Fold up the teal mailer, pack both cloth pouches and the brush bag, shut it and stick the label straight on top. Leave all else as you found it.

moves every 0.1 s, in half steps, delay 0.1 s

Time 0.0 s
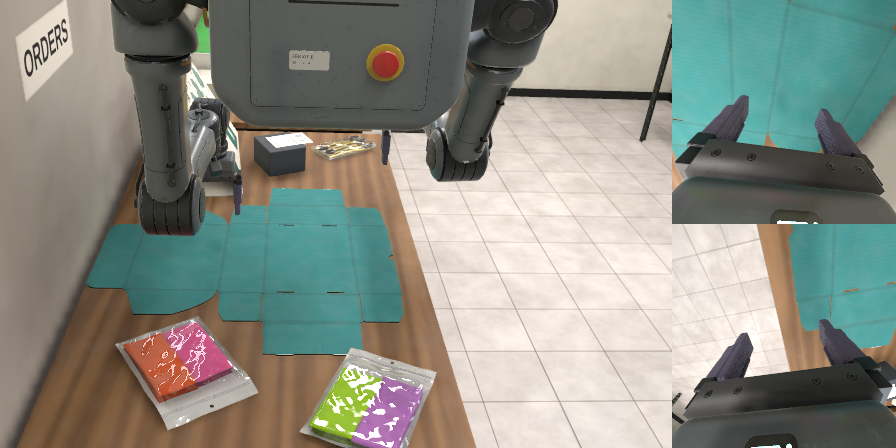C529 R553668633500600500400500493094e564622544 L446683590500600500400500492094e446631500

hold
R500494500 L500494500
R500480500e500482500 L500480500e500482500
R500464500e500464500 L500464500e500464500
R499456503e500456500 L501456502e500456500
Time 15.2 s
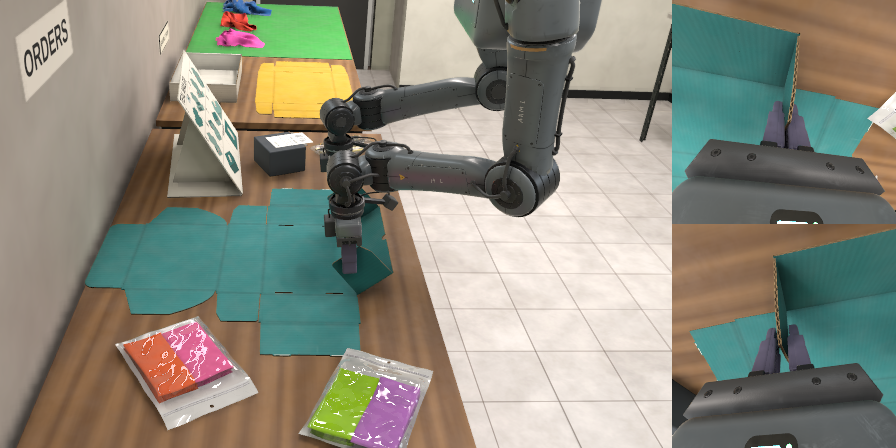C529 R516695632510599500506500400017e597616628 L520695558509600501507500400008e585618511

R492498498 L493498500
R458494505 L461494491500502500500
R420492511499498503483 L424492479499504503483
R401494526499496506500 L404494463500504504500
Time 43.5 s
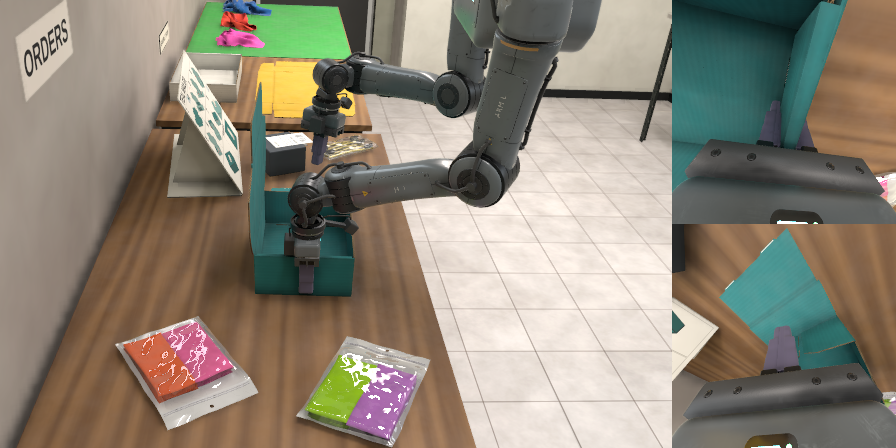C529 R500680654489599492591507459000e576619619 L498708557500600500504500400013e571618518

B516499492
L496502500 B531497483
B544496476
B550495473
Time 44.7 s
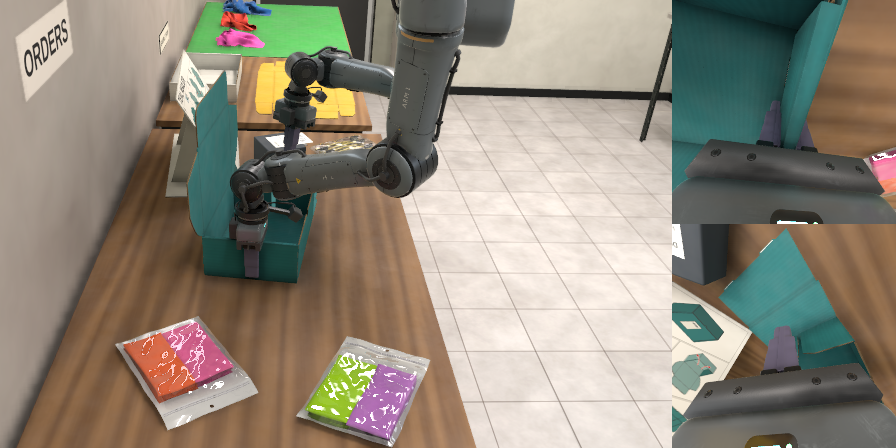C529 R482681666489599494586507449000e553619623 L470708569500600500493500400013e537618523

hold
R501508502498514504500 L494498490500502500500
R500514504494530506500 L486496478500506500500
R504518502494534506500 L482498471501506502500
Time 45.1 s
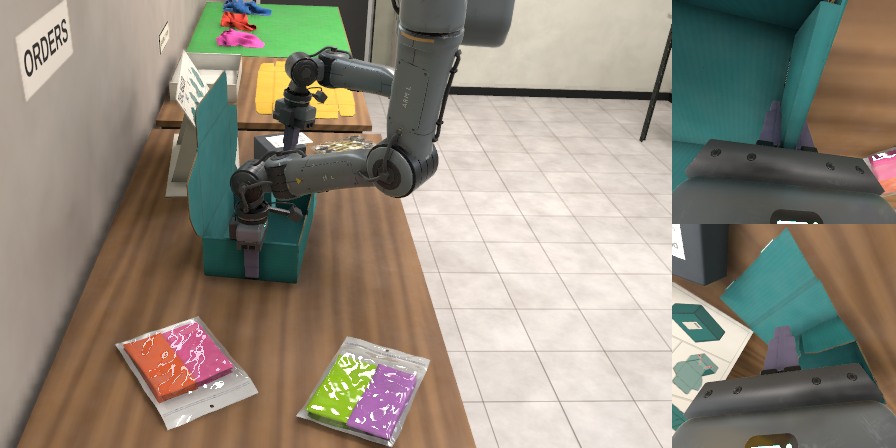C529 R481681666487599493584507446000e555619623 L469708569500600500492500400013e537618522

R503518501495534508500 L481498472501506502500
R504516500495536508500 L482500471500506500500
R505516497495536508500 L481500469500508500500
R505518492495536508500 L479500466501508502500
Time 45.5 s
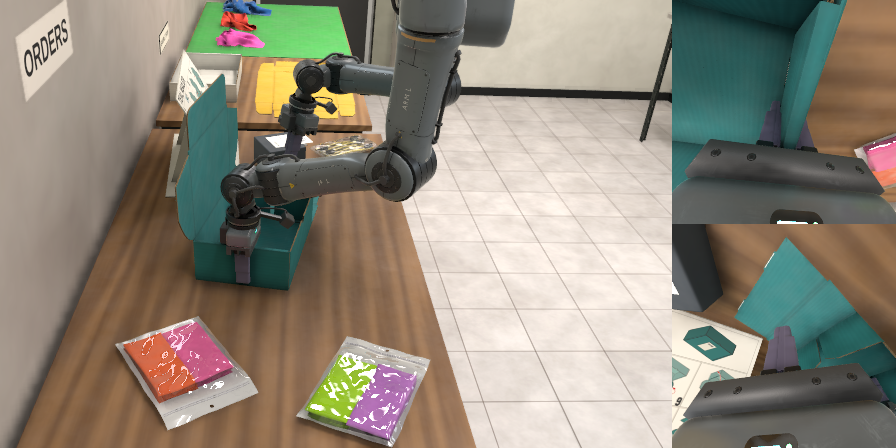C529 R482685666480598494566508425000e562618624 L465707562500600500487500401013e536618519

R509518492495536508500 L479498466501508502500
R510516494495536508500 L478498469500508500500
R509516492495536508500 L476500468500508500500
R509518492495536508500 L477500467500508500500
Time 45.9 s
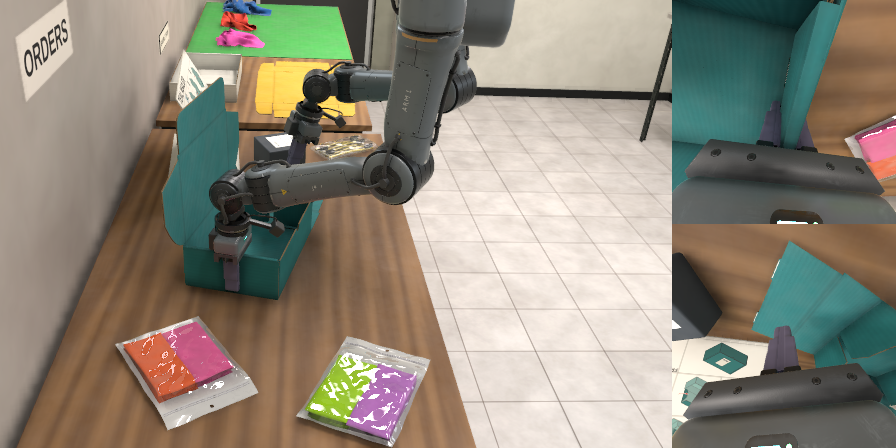C529 R484689665473596496542508410000e570617621 L461707555500600500481500402013e535618517

R513518490495536508500 L479500466501506502500
R514518492496536509500e533488485 L480500468501506502500
R512518493496536509500e533488492 L479498470500508500500
R512520493495536508500e529490494 L481498472500508500500
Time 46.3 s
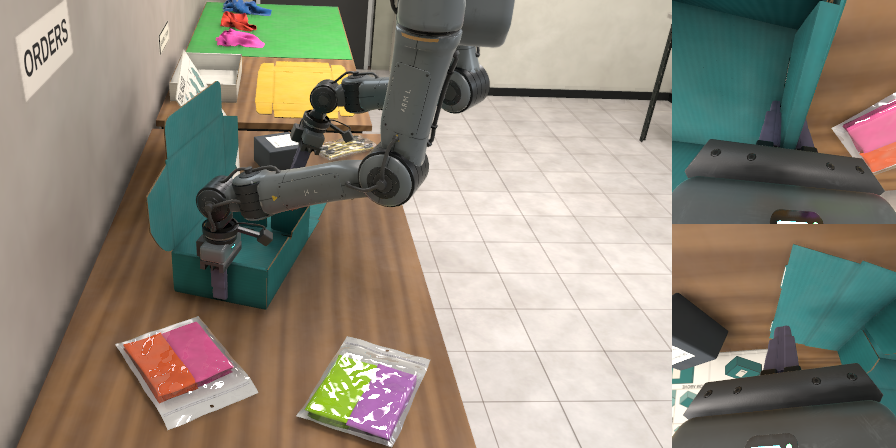C529 R486692663468595500518507402000e576614617 L456707548500600500476500403013e533619515

R512522488495534508500e527490495 L482500474500506500500
R514528484495534508500e526490496 L484500474500506500500
R513532487498534508500e522490498 L487500480501506502500
R510536496498530508500e513496506 L492500486
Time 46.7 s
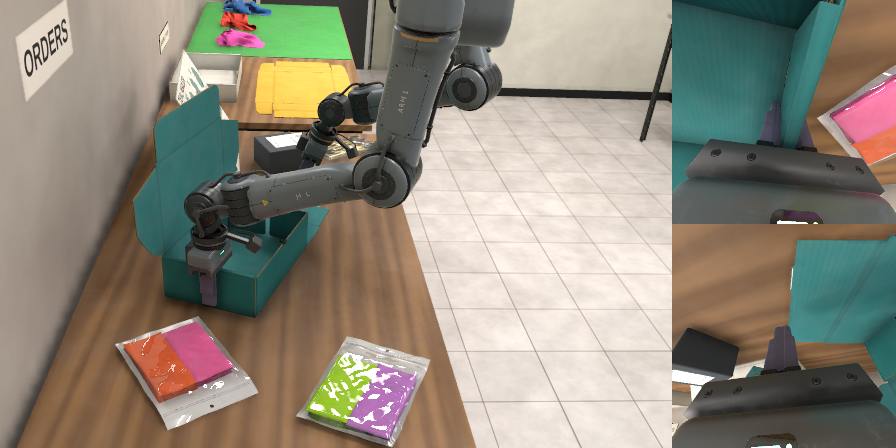C529 R489697661463593507491504400000e582612615 L452707542500600500470500404013e531618513

R507540503497524507500e502502515
R501538506498516504500e494506513
R499534503
R499528498 L500502500
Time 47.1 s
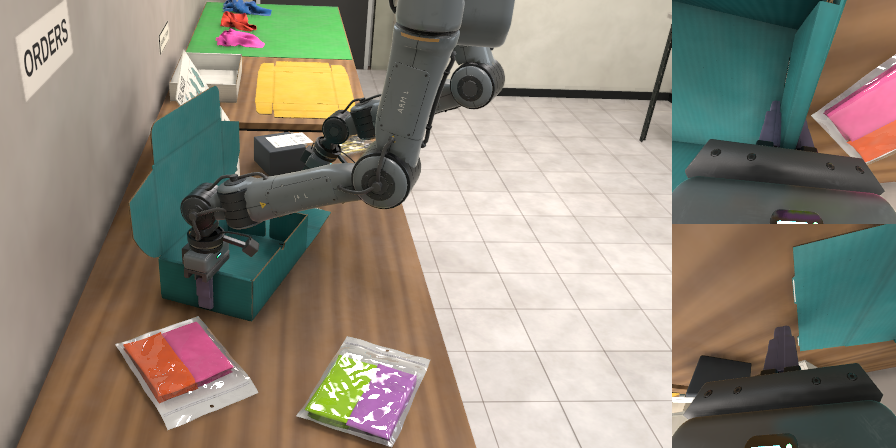C529 R491705660460591513470500405000e583612618 L451707540500600500468500405013e530618513

R500520500 L500506500
hold
R500506500500500500500
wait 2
R494504487500502500500
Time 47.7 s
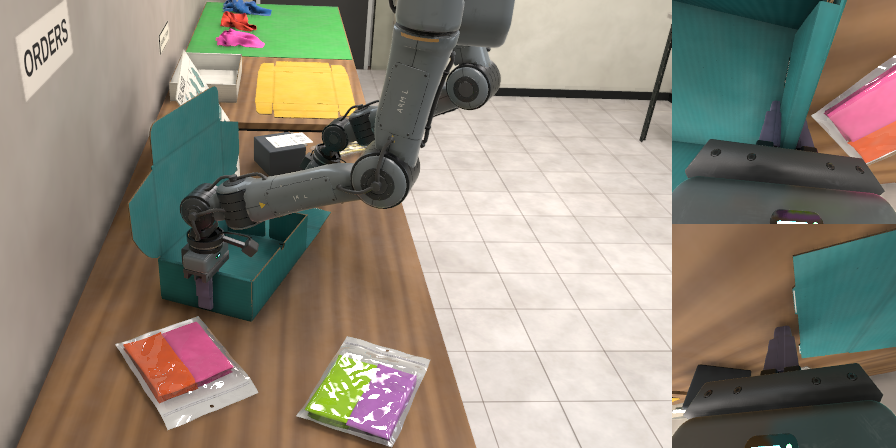C529 R491710660460591513469500405000e582613618 L451708540500600500469500405013e530618513

R487502475
R486500469
R489498474
R494490487
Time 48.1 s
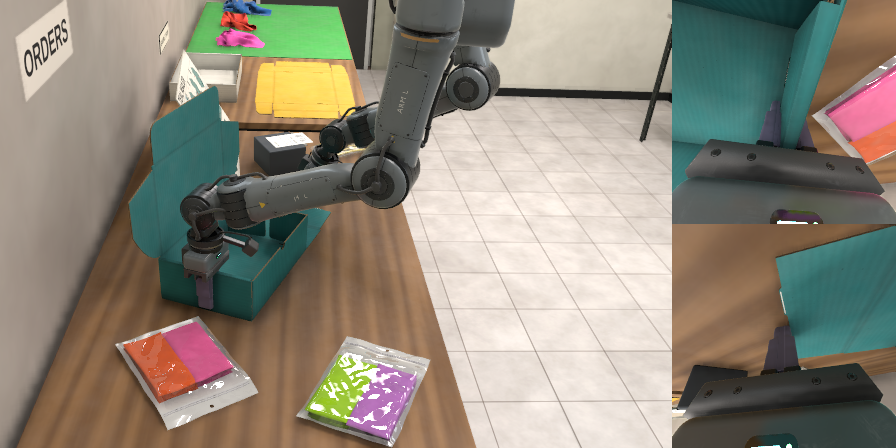C529 R489710658460591514468500405000e581613617 L451708540500600500469500405013e530619513

R496478490
R495468489
R496462486497500502500e519492500
R494462483489500505500e522492512
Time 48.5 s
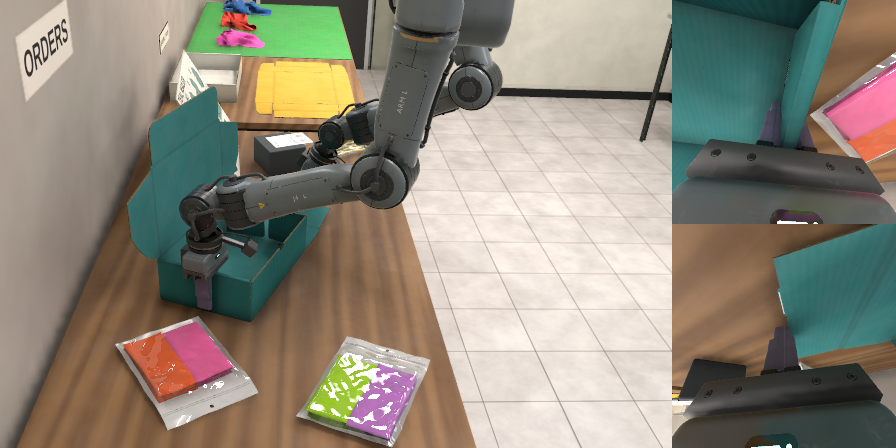C529 R489706656460591515467501405000e583612615 L450708540500600499469500405013e530618513

R493462481481498507540e513494506
R490464476473498510540e501498494
R489466471470498512540e497502502
R489474471465498512540e494506520
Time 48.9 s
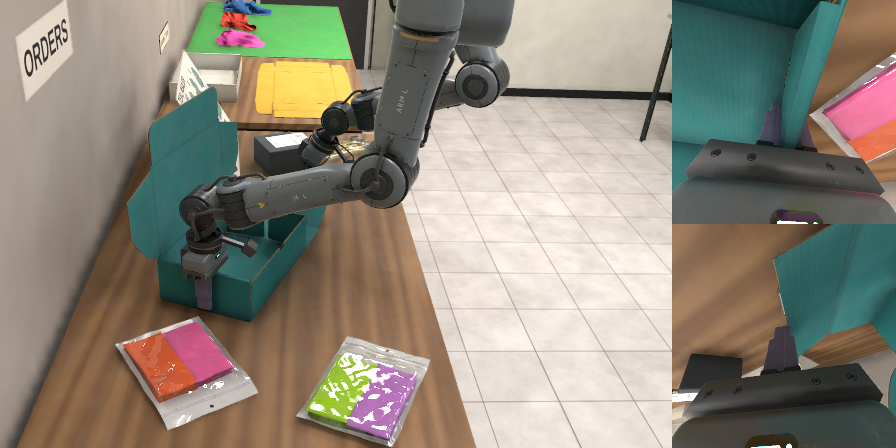C529 R488698654457590504467488406000e586611616 L450708539500600500469500405013e530618513

R490488469462498511540e485512526
R490512464464500510539
R490532464467500511500
R490542469471500511500
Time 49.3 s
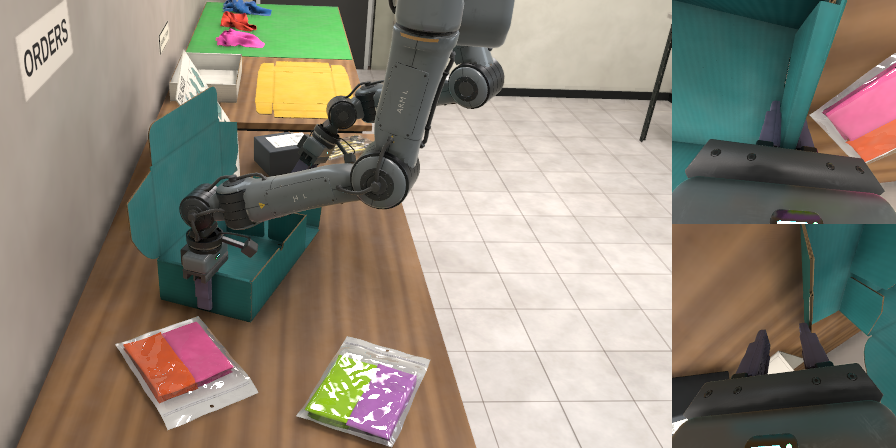C529 R486695648449584482470463412050e582613620 L450708539500600500469500405013e530618513

R489542467473498510500
R490526461475498508500
R488486465479500508500
R485460453484500505500
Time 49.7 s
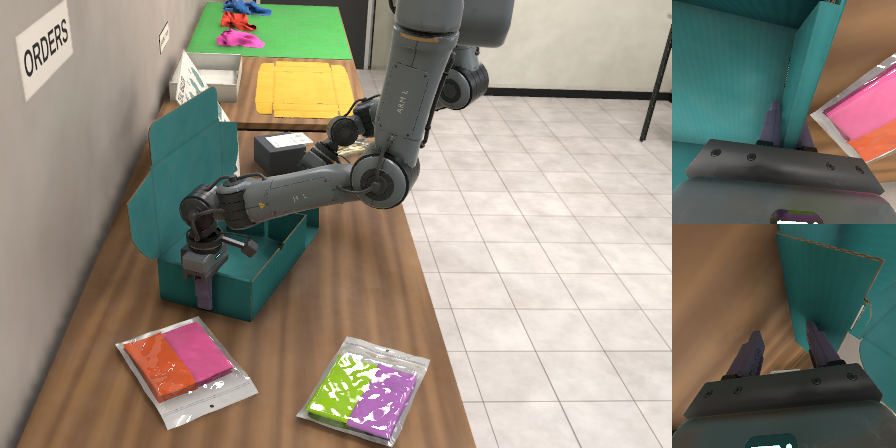C529 R484702642444576466473445421059e576616626 L450708540500600500469500405013e530619513

R478450438490500504500
R476456426
R472468421e515488463
R472480416502498499500e521490485
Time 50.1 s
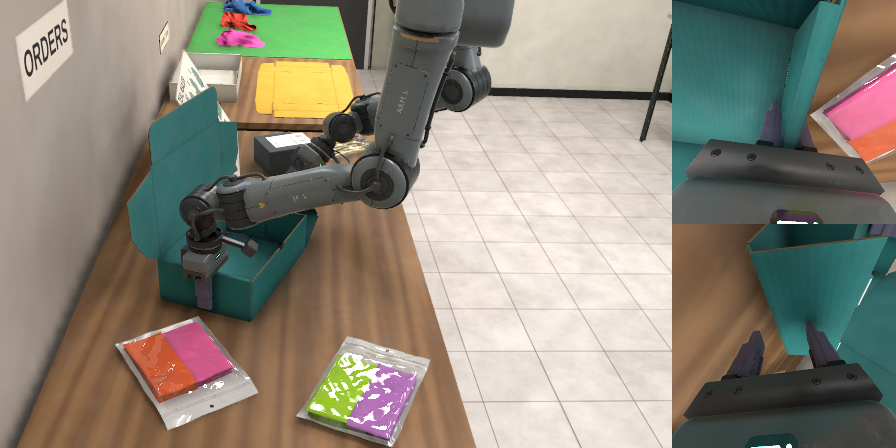C529 R479693629441569459475436428059e577615618 L450708540500600500469500405013e530618513

R475490424506500499500e522492494
R480494440517500494500e524490490
R487492459529500489500e524488490
R489490467535500488500e522490494
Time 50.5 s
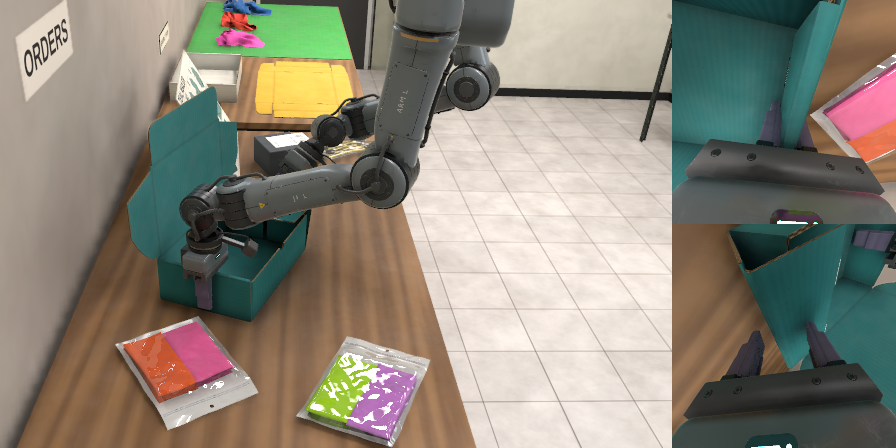C529 R473690612443573463474441424060e582612616 L450708540500600500469500405013e530618513

R490492469536500490500e512494493
R489500471535500488500
R493506476535500488500
R495516484535500488500
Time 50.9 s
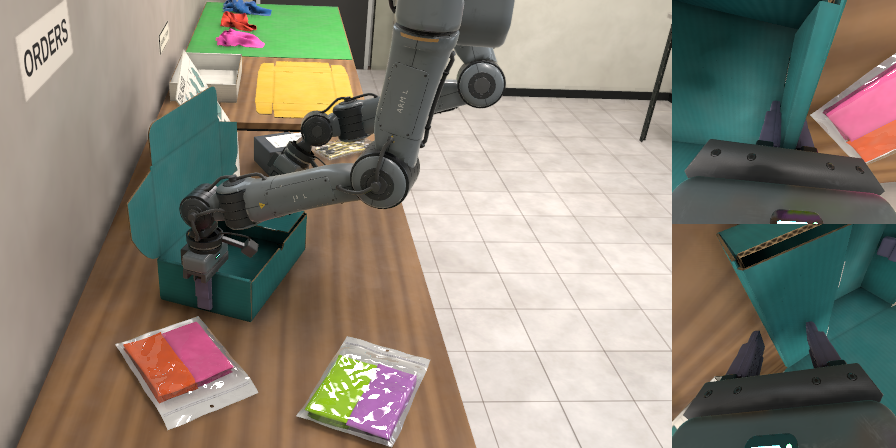C529 R471688606448583481470461413060e584611614 L450708540500600500469500405013e530618513

R500530493536500485500
R500542496530498479500
R499548498519498474500
R500554504506498468500
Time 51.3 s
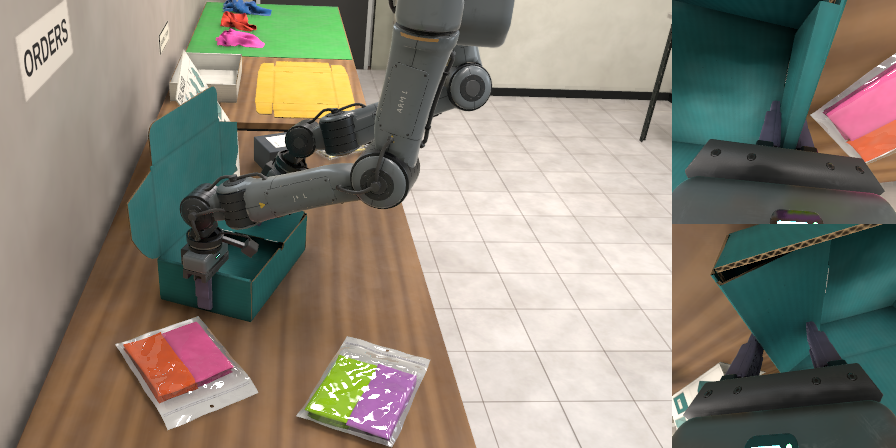C529 R471693603460591506468492406060e574615616 L450708540500600500469500405013e530618513

R502556511497498464460
R504550518490500464460
R507536524488500465490
R507522524490500473460
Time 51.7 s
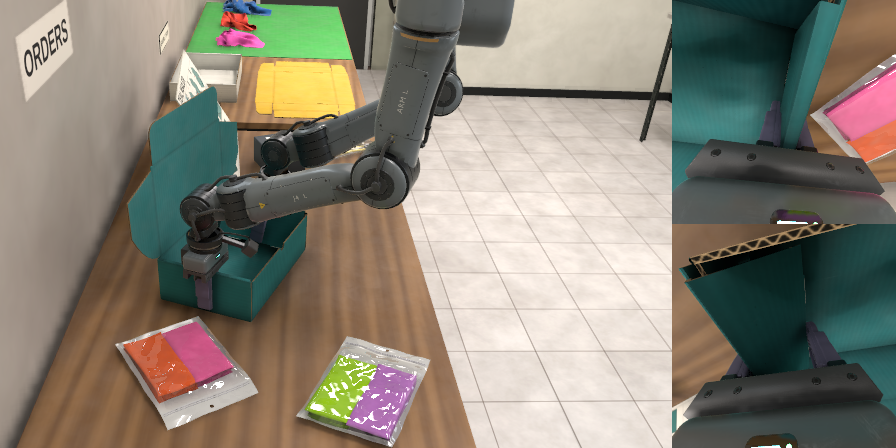C529 R471704605484599505468500405060e560617615 L450708540500600500469500405013e530618513

R505510520493500481460
R503502512498500489470
R502500508
hold
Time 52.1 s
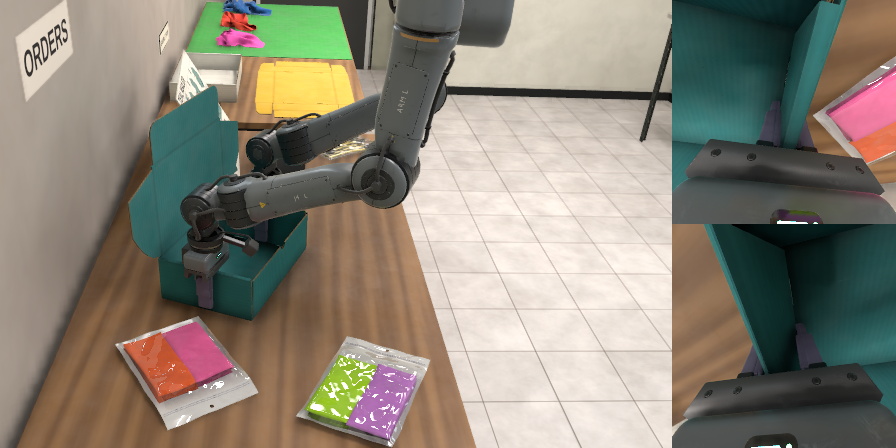C529 R472707608500600500468500405029e553618615 L451708541500600500469500405013e530618513

R499500498
hold
hold
R497514495500502500497 L502504499500500500507
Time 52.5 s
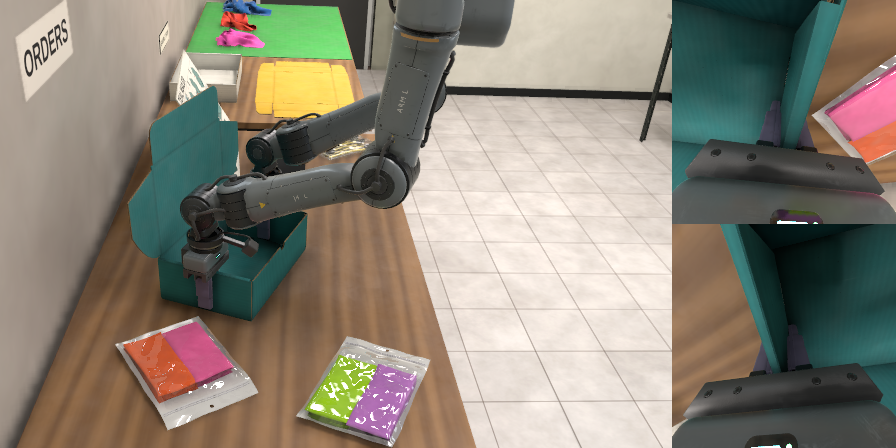C529 R473707609500600500468500405015e554618616 L451708540500600500469500405013e530618513

R499526494
R498532492
R500534493500500500500
R500530493e492502502
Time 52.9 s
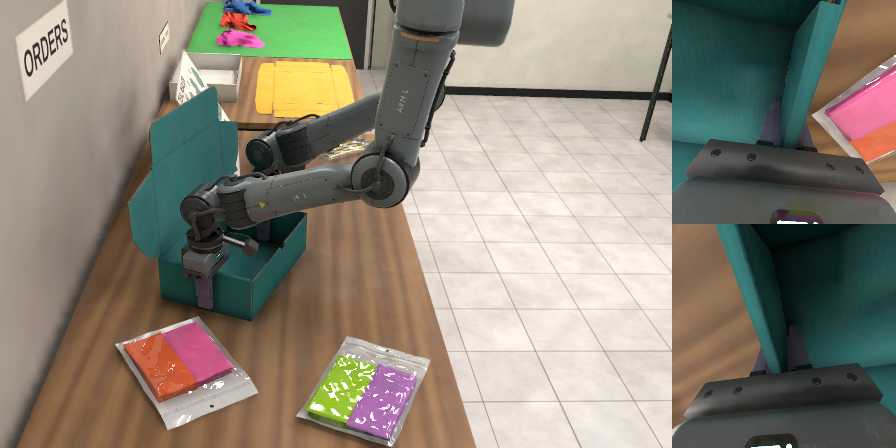C529 R472708609500600500468500405015e553617615 L451708540500600500469500405013e530618513

Re493502507
R500528493 L502504499500500500507
R500528493500500500535 L502504499500500500526
hold
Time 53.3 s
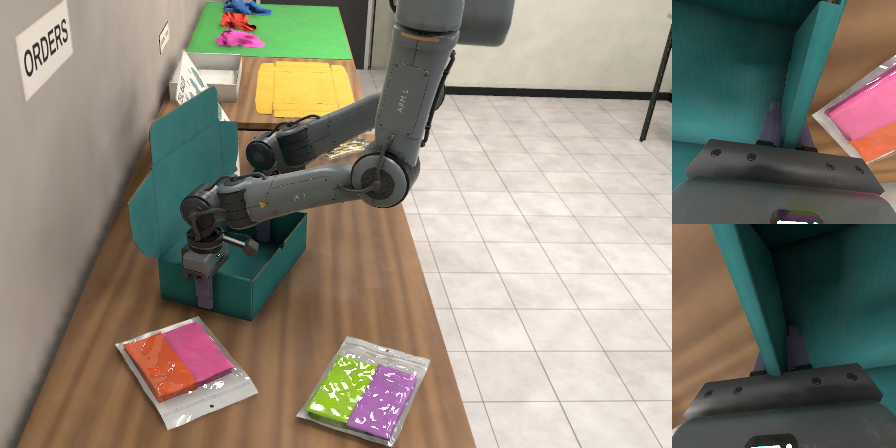C529 R472709609500600500468500405015e553618616 L451708540500600500469500405014e530618513

hold
hold
hold
hold
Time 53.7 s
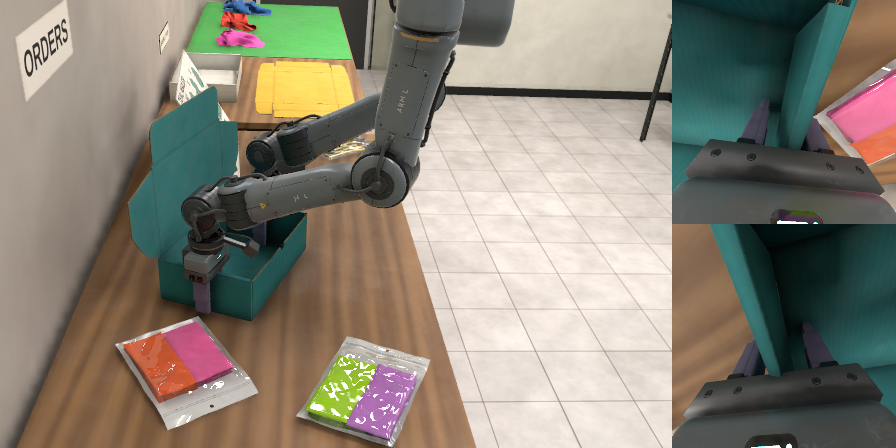C529 R472709609500600499468499405050e553618616 L451708541500600500469500405040e530618513

hold
hold
L499496494
L498496492
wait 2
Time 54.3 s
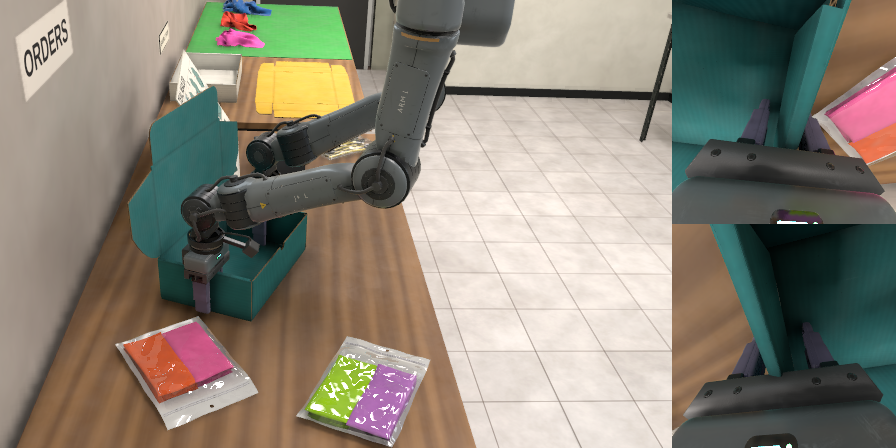C529 R472709609500600498468498405050e553618616 L451708540500600500469500405040e530618513

hold
R503528505516500495500
R507526515529500489500 L500500496
R508526516533500489500
R507528515529500489500
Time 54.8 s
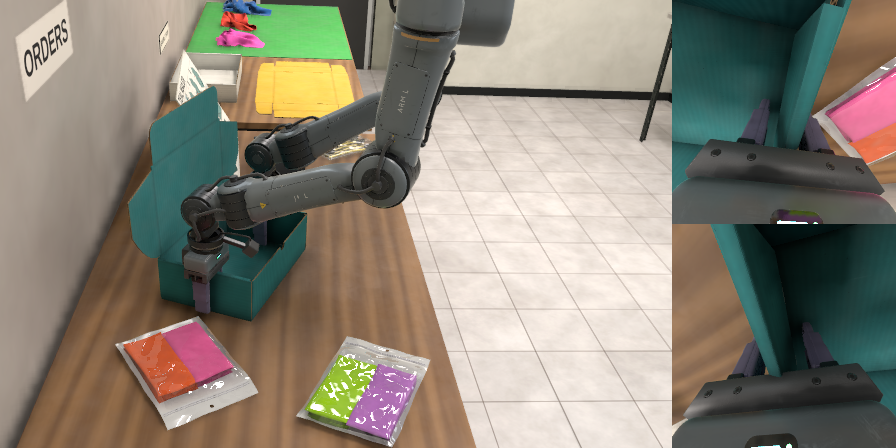C529 R473709610501600504468505405050e550618620 L451708540500600500469500405040e530618513

R505528509521500492500
hold
hold
hold
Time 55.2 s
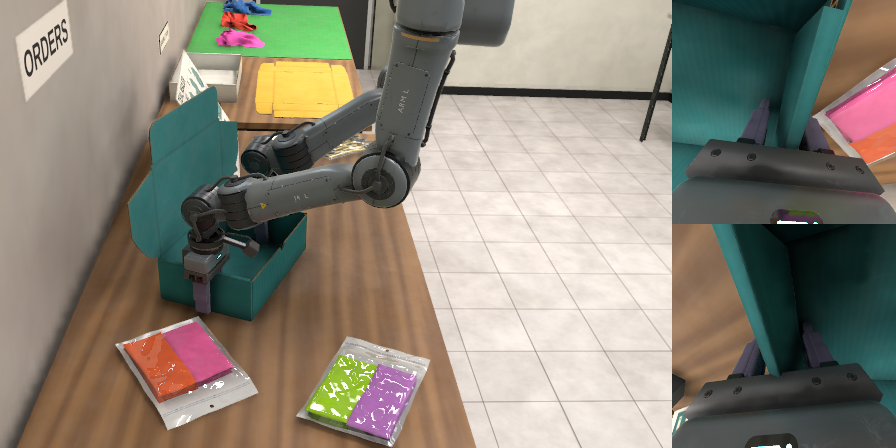C529 R473709613506598518469519407050e546618624 L451708540500600500469500405040e530618513

R503522493499502498500
R500512488491502501500
R497498483486500504500
R496486482484500505500
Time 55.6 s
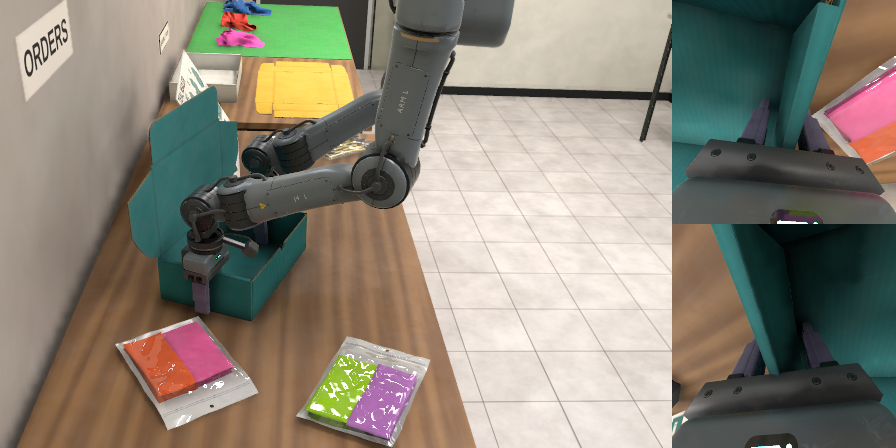C529 R473709612504599513468514406050e548619622 L451708540500600500469500405040e530618513

R499488487490500504500
L500500500
R499500503500500500500
hold
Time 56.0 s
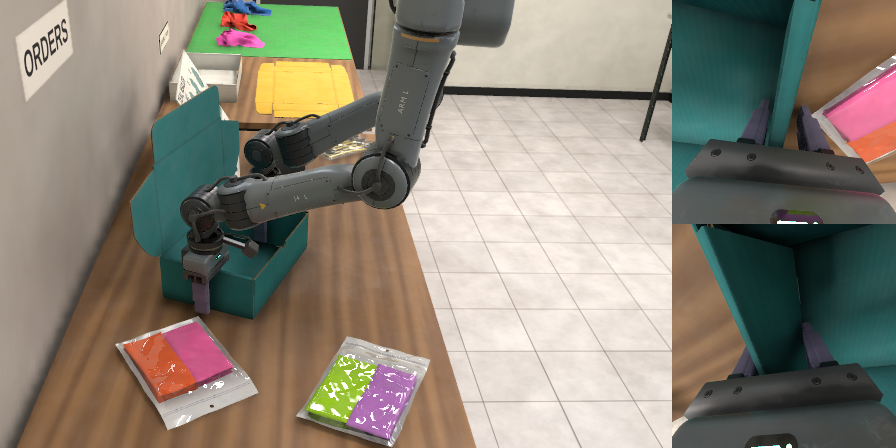C529 R473706609502600505468505405050e552618619 L451708539500600500469500405040e530618513

hold
hold
hold
R501502502
R501504502
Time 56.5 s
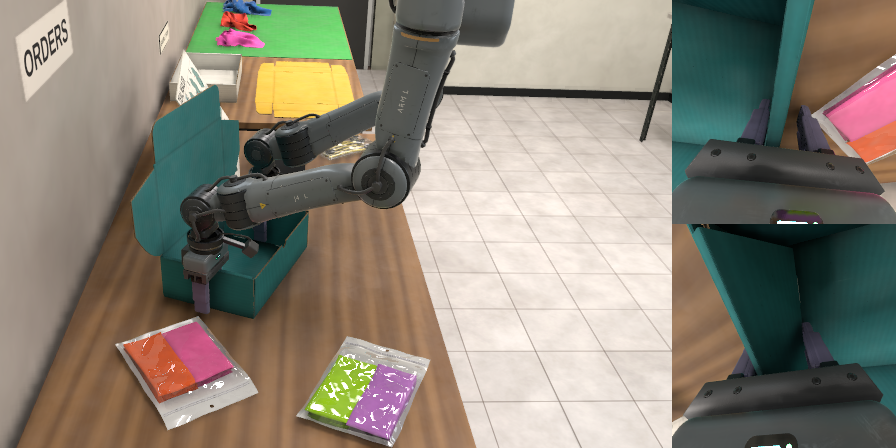C529 R473706609502600505468505405050e552618619 L451708540500600500469500405040e530618513

hold
hold
hold
R501502497494500501500
R500504496490500504460
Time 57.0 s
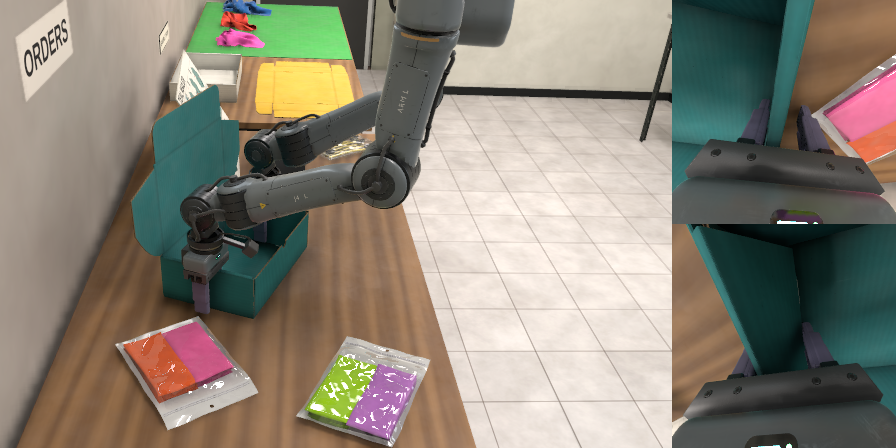C529 R473707610502600505468505405050e552618619 L451708540500600500469500405040e530618513

R501504497492500502460
R501502497498500501460
R500502500
R499502503500500500490
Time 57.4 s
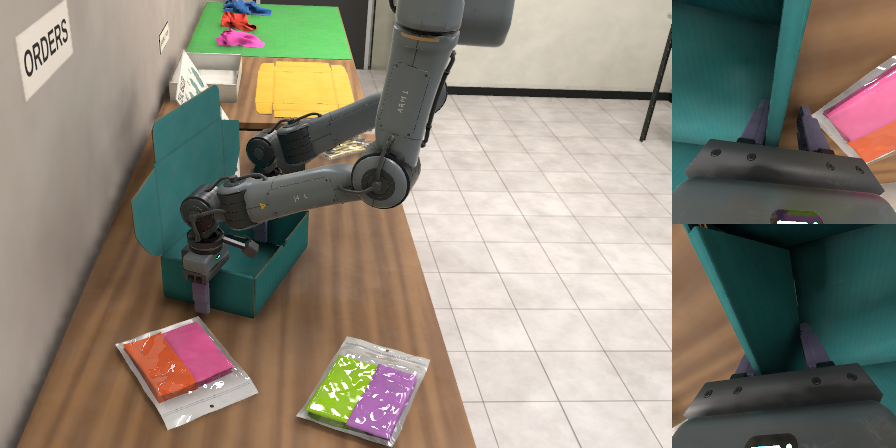C529 R473707609500600500468500405038e554618617 L451708540500600500469500405040e530618513

R498500501500500500490
R499500498500500500493
hold
hold
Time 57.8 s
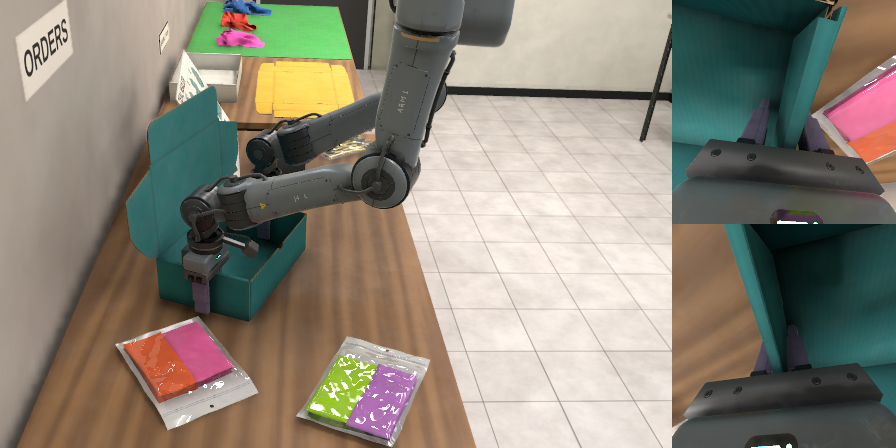C529 R473707609500600500468500405014e554618617 L451708540500600500469500405040e530618513

hold
hold
hold
hold
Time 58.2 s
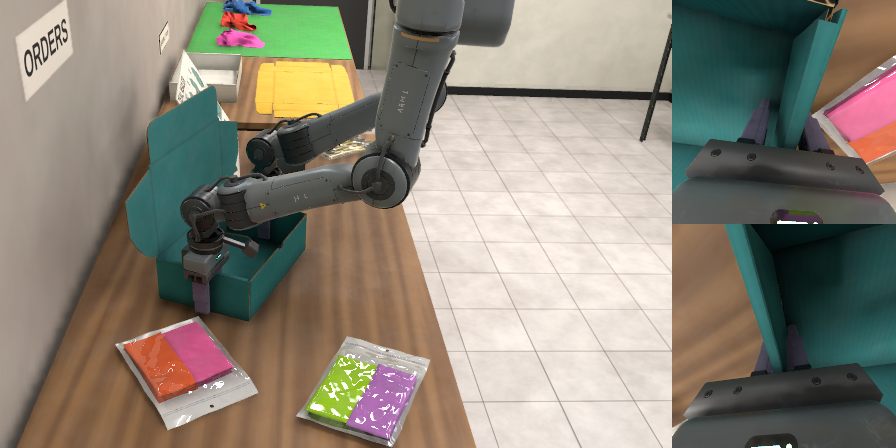C529 R473707609500600500468500405013e554618617 L451708540500600500469500405040e530618513

hold
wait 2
R499498498
hold
hold
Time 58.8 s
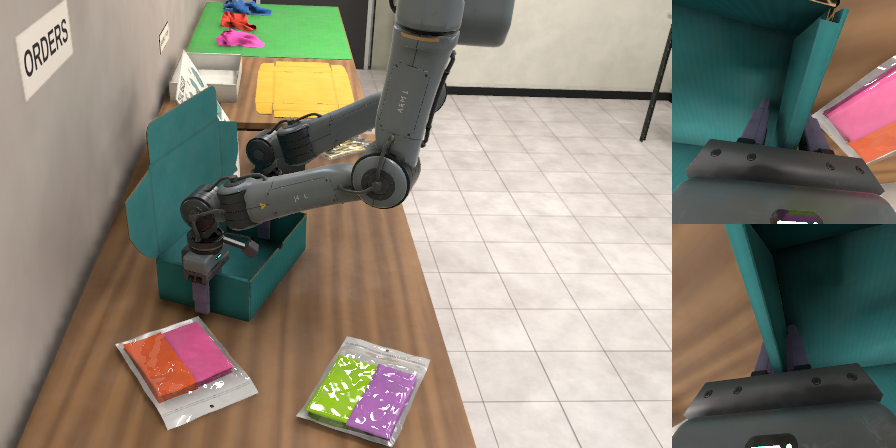C529 R473707609500600500468500405013e554618617 L451708540500600500469500405040e530618513

hold
R499514498498500501507
R500526496
R500532496500500500500
R501534494499500498507
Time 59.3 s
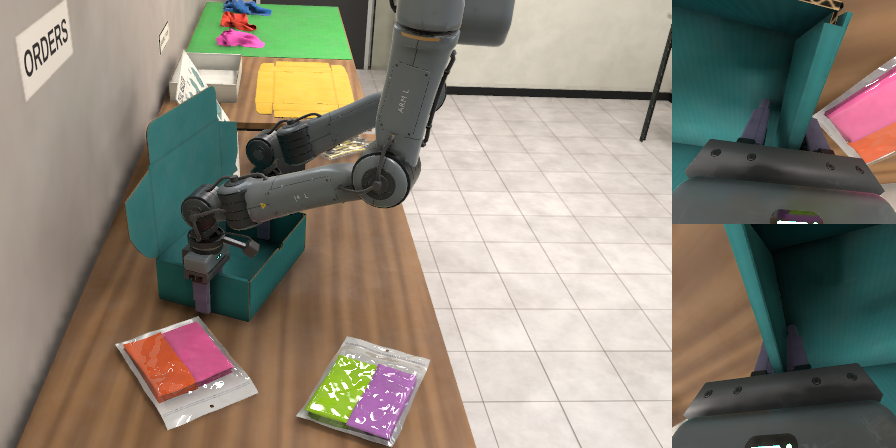C529 R472707609500600500468500405013e553618616 L451708540500600500469500405040e530618513

R501530494
R502528496500500500507
R502528496
hold
hold
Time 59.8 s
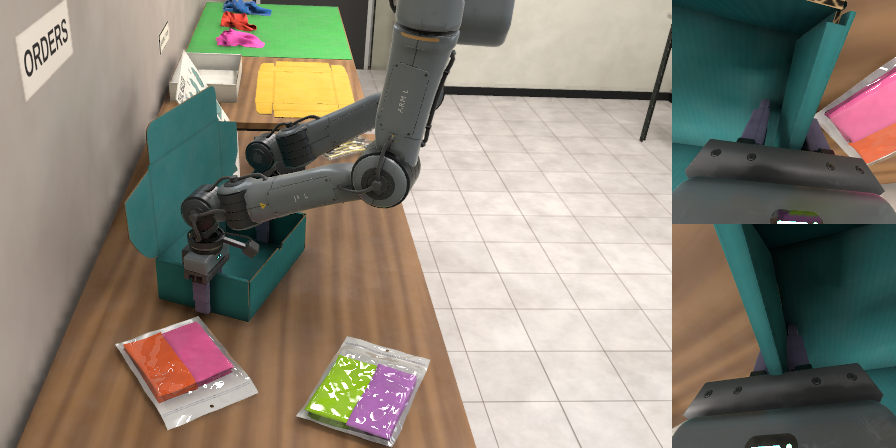C529 R472709609500600500468500405014e552618616 L451708540500600500469500405040e530618513

R502528496500500500536
hold
hold
hold
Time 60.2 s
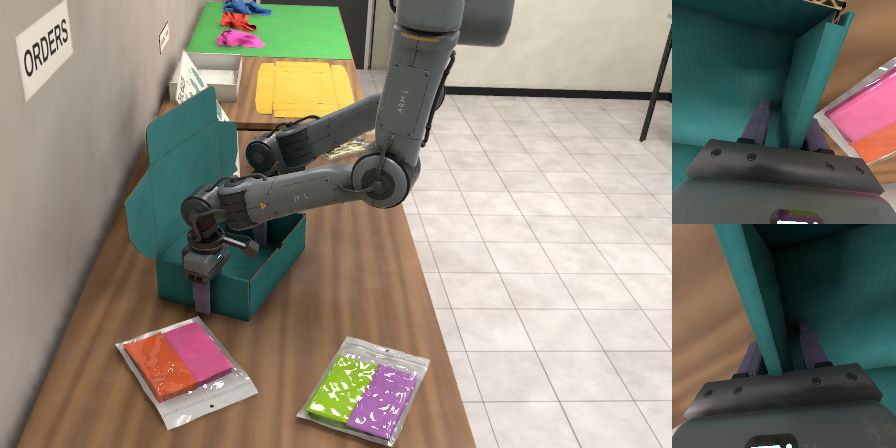C529 R472709609499600500468499405042e553618615 L451708540500600500469500405040e530618513

hold
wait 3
R506528506515500493500
R509528515527500490500
R510528520531500490500
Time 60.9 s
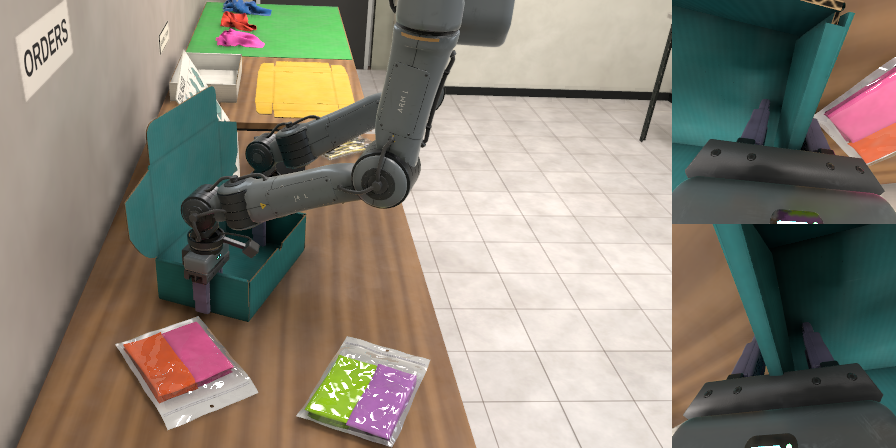C529 R472709609501600502468503405050e552618617 L451708540500600500469500405040e530618513

R509528518529500489500
R507528512521500492500
hold
hold
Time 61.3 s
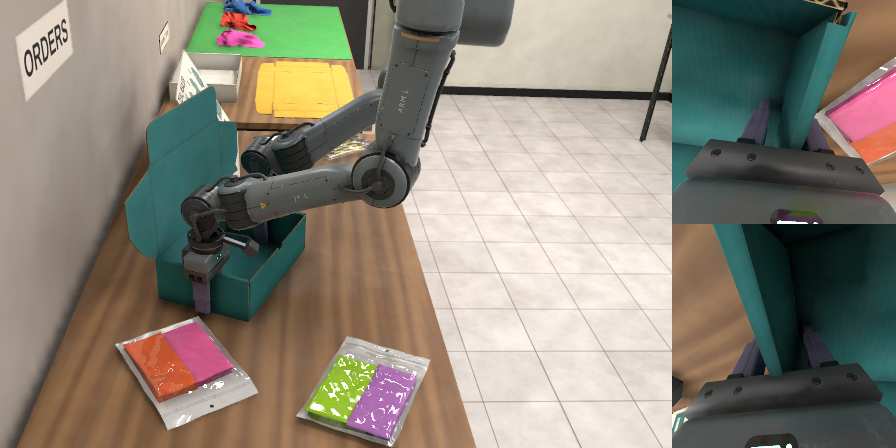C529 R473709612506598518469519407050e546618622 L451708540500600500469500405040e530618513

hold
hold
R503518498502502499500
R502506492492502502500
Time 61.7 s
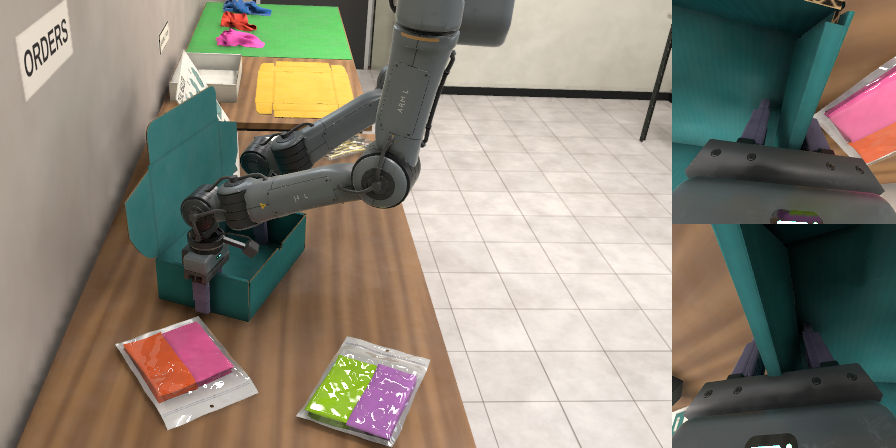C529 R473709612506598517469518407049e545618622 L451708540500600500469500405040e530618513

R499494484484502505500
R499484484483502506500
R498486489489500505500
hold
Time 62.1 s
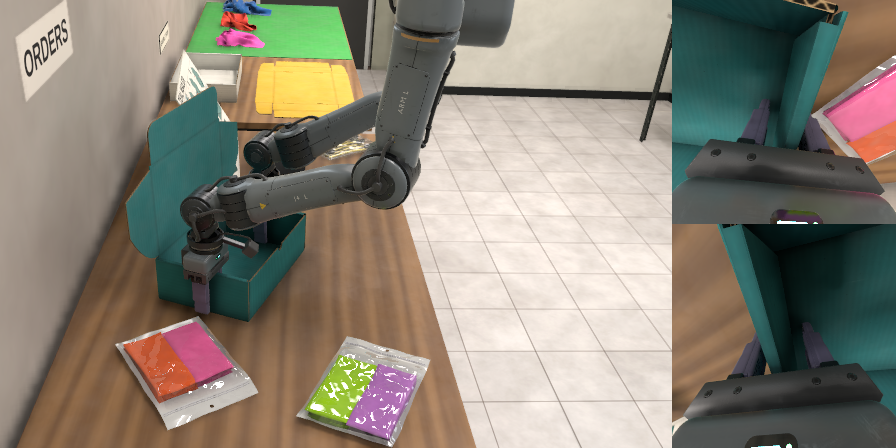C529 R473707609502600505467506406050e551618619 L451708539500600500469500405040e530619513

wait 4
R501502502
hold
R501502502
hold
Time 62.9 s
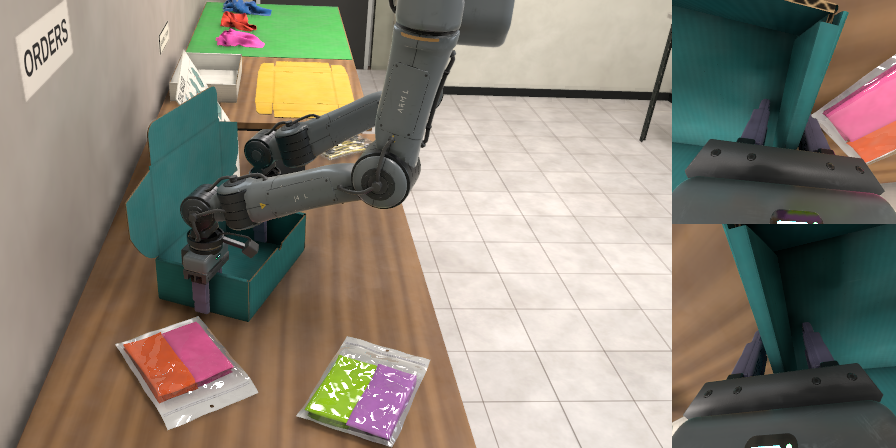C529 R473707610502600505468505405050e552618619 L451708540500600500469500405040e530618513

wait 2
R500496500 L500496500
R500484500e500484500 L500484500e500484500
R500474500e499470498 L500474500e498470501
R497474499e498468497 L500474500e496468500
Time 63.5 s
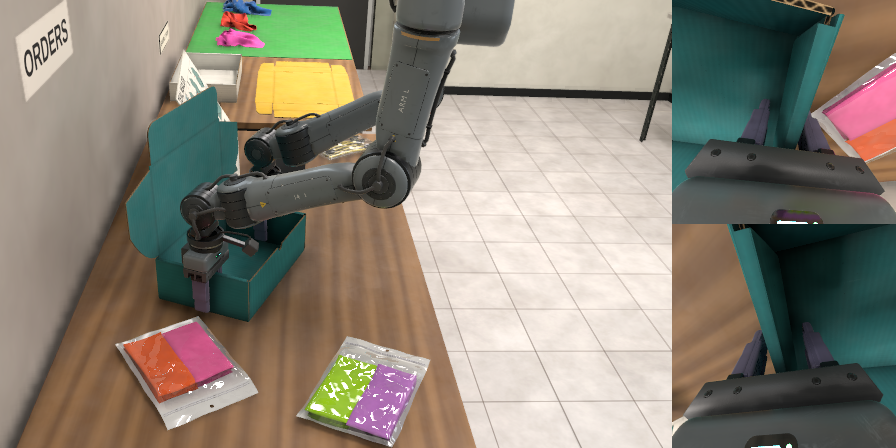C529 R473706610502600505468505405050e552617619 L451707540500600500469500405040e531617513

R500484500e499482498 L500486500e497482499
Re500496500 Le498496501
hold
hold
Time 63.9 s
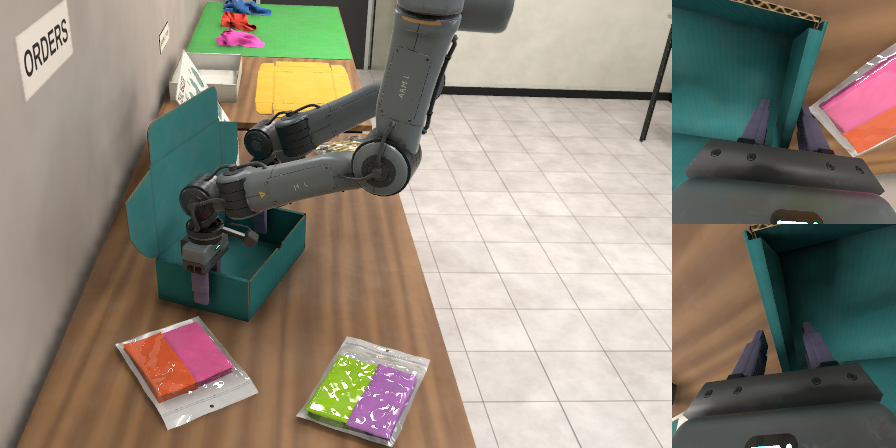C529 R473701610502600505468505405050e552613619 L451703540500600500469500405040e530613513

hold
R498454501496500512500 L497478499500502504500
R498408504490500522500 L494456499502502508500
R507398515490498525500 L497450499504500510500
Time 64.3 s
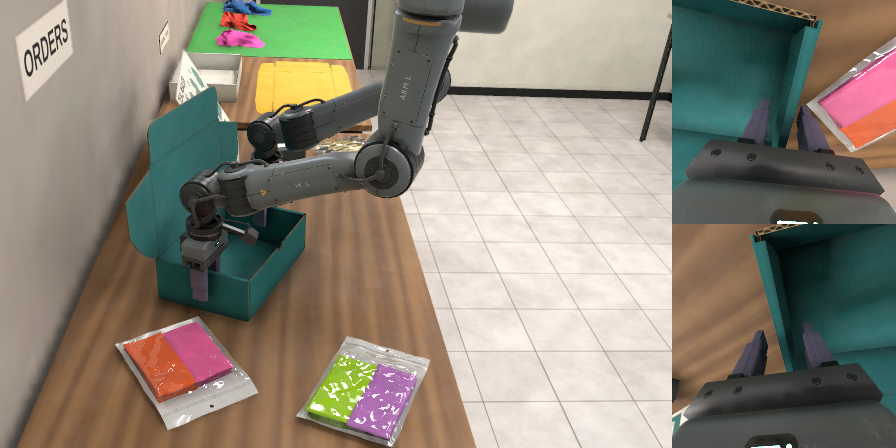C529 R472694610495600503467501405050e555613620 L450699539497600500468500405040e531613512

R509408530492494521540 L494450499505500511500
R517438562498488513540 L494448499503502512500
R528470591505484504540 L494450499502502511500
R534492606510482496540 L493450497502502511500
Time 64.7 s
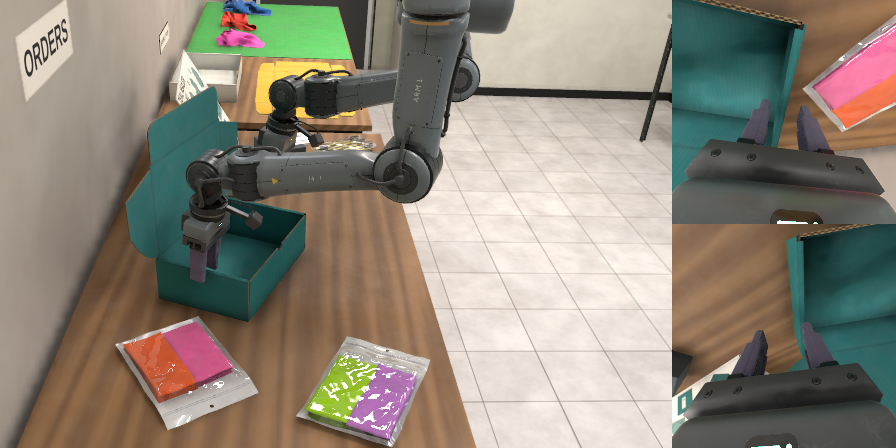C529 R476677620483599498474494404050e571611623 L449688539489599503467499406040e538614509

R534502606510480494540 L493452488502504511540
R534508606506480491530 L493462474498508508540
R535512603504480488500 L493474462495512508540
R534514601503480486500 L492486456493516504540
